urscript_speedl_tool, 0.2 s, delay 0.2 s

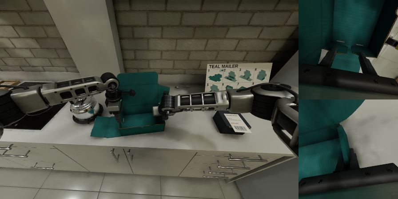R 67 470 390, -6 89 45, 99 0 13, 9. L -159 419 351, 0 100 1, 9 1 -100, 62. Base. Head 0 41. Camera 1324, 0 66 75, 100 0 0

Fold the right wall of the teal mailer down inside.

speedl(in_tool([-0.029, -0.001, 0.047, 0.00, 0.00, 0.00]), a=5) # right
rq_move(237) # right
speedl(in_tool([0.000, 0.000, 0.000, 0.00, 0.00, 0.00]), a=5) # left
rq_move(110) # left
set_base([0.000, 0.000, 0.00])
set_head([0.00, 0.00])
